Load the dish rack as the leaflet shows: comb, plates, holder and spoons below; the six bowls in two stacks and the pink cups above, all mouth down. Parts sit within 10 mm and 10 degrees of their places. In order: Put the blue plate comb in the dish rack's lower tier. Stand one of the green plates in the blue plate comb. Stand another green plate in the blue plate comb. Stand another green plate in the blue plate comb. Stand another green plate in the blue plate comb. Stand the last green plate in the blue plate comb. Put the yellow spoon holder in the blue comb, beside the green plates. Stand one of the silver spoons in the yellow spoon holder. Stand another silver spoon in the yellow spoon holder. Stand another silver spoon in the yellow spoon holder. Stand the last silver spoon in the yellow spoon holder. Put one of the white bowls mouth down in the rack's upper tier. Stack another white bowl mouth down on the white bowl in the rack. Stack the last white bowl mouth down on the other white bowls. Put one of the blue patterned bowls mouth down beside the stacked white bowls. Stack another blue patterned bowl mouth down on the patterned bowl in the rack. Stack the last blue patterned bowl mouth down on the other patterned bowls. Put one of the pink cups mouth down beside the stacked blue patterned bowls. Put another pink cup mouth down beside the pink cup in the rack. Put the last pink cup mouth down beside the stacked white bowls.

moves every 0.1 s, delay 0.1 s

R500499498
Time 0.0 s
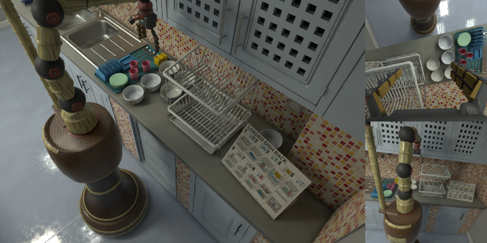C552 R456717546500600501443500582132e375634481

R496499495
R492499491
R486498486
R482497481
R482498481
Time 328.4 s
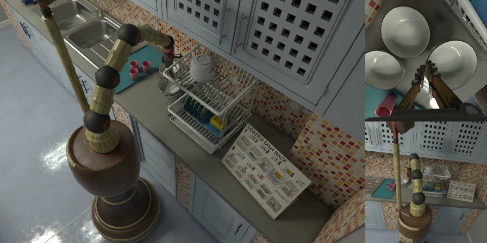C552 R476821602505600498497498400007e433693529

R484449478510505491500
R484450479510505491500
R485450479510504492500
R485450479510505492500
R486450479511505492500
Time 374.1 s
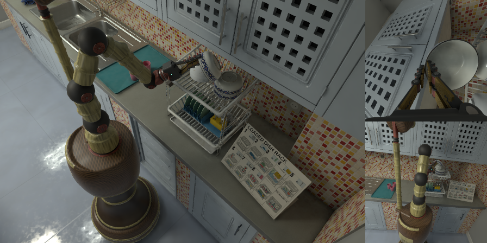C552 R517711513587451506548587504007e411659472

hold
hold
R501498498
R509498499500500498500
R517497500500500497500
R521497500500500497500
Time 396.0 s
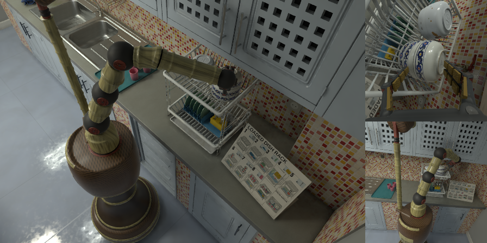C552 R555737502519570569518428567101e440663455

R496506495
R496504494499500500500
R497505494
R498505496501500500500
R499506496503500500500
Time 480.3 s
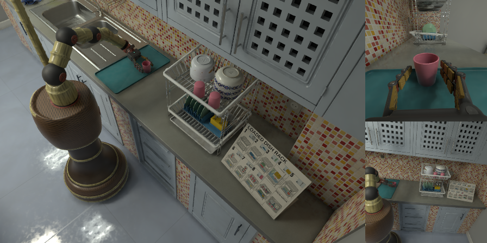C552 R430843650568520430429500430084e353758626

hold
hold
hold
hold
hold
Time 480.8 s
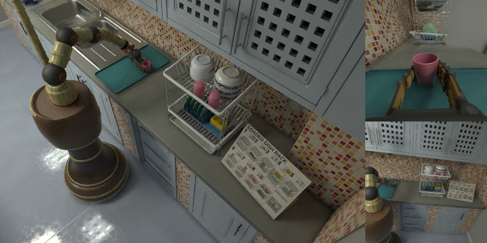C552 R430843650568520430429500430058e353758626

hold
R499498499500500500492
R498494500
R497489501
R496483502
R495479502
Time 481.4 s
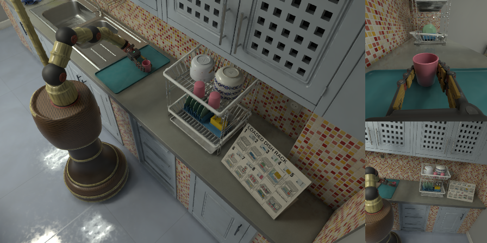C552 R430841650569520430429500430058e352757626

R496480502
R497484502
R498491500
R499495500
Re497516493
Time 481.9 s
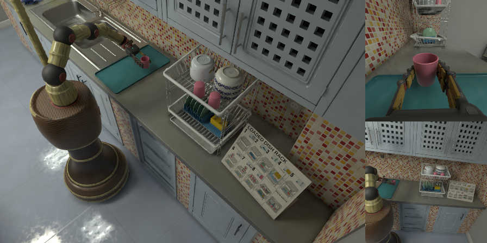C552 R428834652568521430429500430057e351751626

Re497516493
hold
hold
R502492491496499500500e501504497
R506486484492497501500
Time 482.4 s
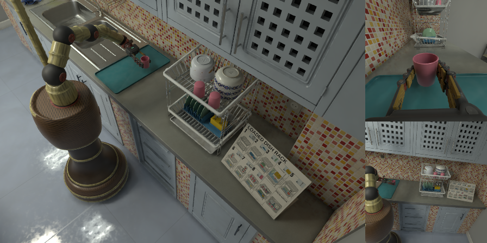C552 R428833652568521430429500430057e350753624

R510479476487495501500
R511474471484494502500
R512473470482494502500
R513474472481494501500
R513477474481494500500
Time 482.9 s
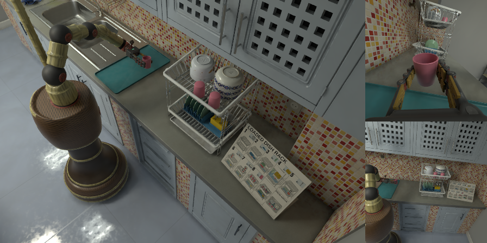C552 R434823640574506434436480426057e351745618

R513478476481493500500
R513479477482493501500
R513481477482494501500
R513482478482494500500
R513484479481494500500
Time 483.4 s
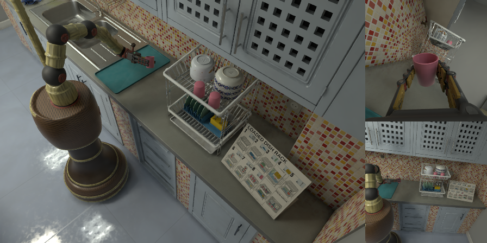C552 R441813628582487445445454430057e354738610

R513484481481494500500
R512485481482494500500
R512487481482494500500
R511487481482494500500
R511488481482494500500
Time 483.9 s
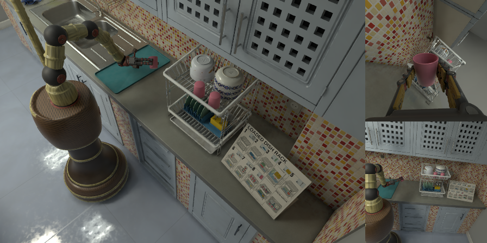C552 R449806618588471462453432444057e360734603

R510488481482494500500
R510489481481495500500
R509490481481495499500
R508491480482494499500
R506492479482494499500
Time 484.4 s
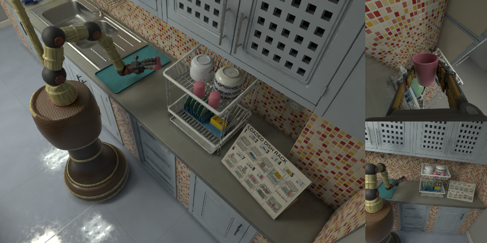C552 R455800608591461483458416466057e367730593

R505492478482495499500
R505492478482495499500
R504493477481495499500
R502493476481495498500
R500495474482495497500e513494464
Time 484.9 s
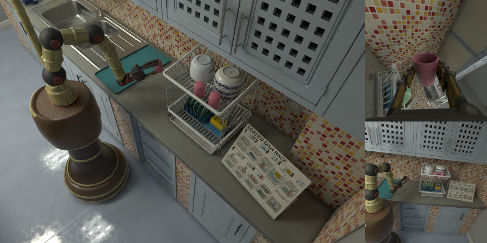C552 R458797598591458507459409493057e374725578

R499496473482495497500e506496459
R497497472482494497500e504496457
R496498471482494497500e505496457
R494500470482495496500
R493504469482495495500
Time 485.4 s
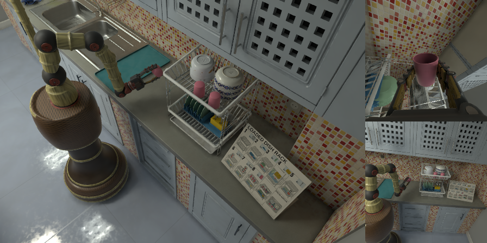C552 R458796584587460530453414519057e378722557

R491506468483494494500
R490508468483494494500
R488511468483495493500
R487513469483495492500e504511458
R486517471484494491500
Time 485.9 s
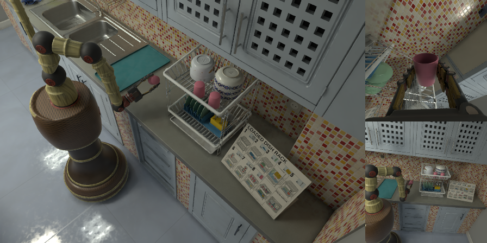C552 R453800567579464550442429540057e379723533

R487520472484494491500
R486523473484494490500
R485526474485494490500
R485529476485494490500
R487530478485494489500
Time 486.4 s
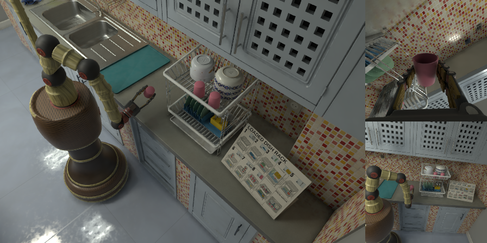C552 R446813552566468568427455551057e378733513

R487531479486495488500
R487533481486495488500
R487534482485496488500
R488533483486497488500
R491531487490498491500
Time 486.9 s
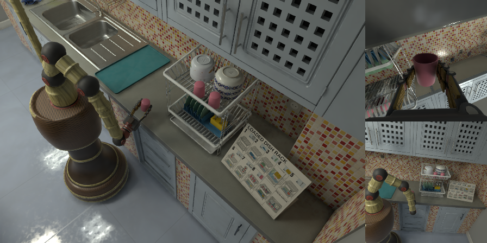C552 R439831540553475581415486551057e377748499

R494528493494498494500
R497522498
R498515500498500500500
R499507500
hold
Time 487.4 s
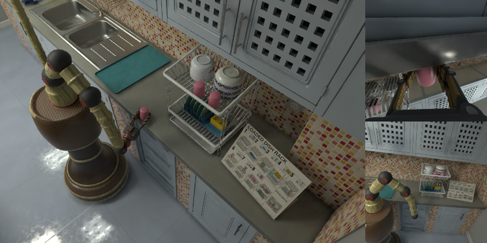C552 R437844536548478585413500549058e377760495

hold
R499501500499501500522
R499500500
hold
R499499500498500501500
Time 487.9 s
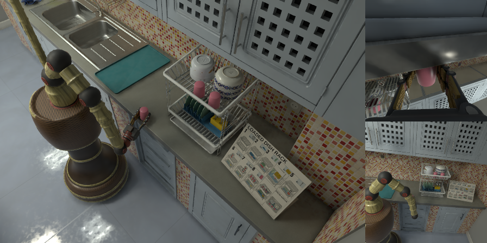C552 R437844536548478585413500549058e378760495

R499494501493500504500
R499491501488500507500
R498490501485500508500
R498492501484499509500
R499492500484499509500
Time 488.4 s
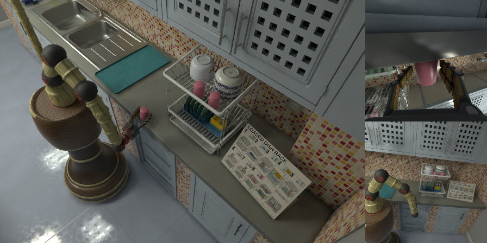C552 R437843536550495587413500550079e374748496

R499492501485499509500
R499493501485500508500
R499493501485499508500
R499493500485499509500
R500494500484500509500
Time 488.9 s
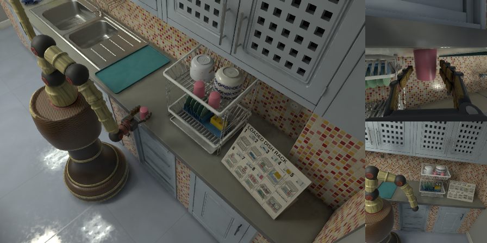C552 R437840536548527583413500550079e368726502

R500494501484500509500
R499494501485499509500
R499494500485499509500
R499495500486500508500
R499496501491500505500
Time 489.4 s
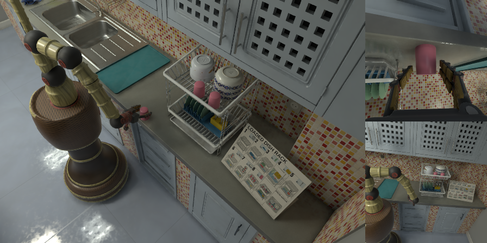C552 R437838536541557572413500550079e363709512

hold
Re509494497
R499498499500500500466
R499499500
hold
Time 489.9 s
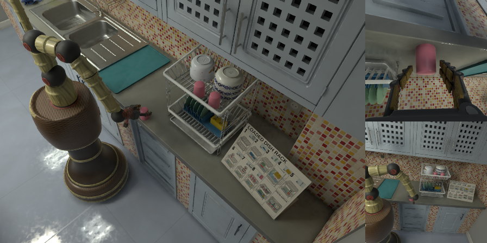C552 R437837536538564567413500550079e362704514

hold
hold
hold
hold
hold
